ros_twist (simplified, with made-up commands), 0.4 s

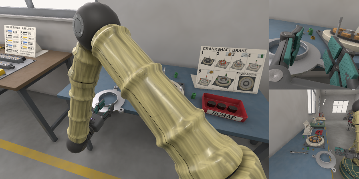R 673 -19 80, 76 -65 5, -65 -76 -11, 50. Base. Camera 133 -24 609, 75 -22 -62, -28 -96 0

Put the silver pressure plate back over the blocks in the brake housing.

twist: {linear: {x: 0.001, y: 0.134, z: -0.104}, angular: {x: -0.12, y: 0.22, z: 0.31}}
gripper: {position: 0.050}
cmd_vel: {linear: {x: 0.000, y: 0.000}, angular: {z: 0.000}}
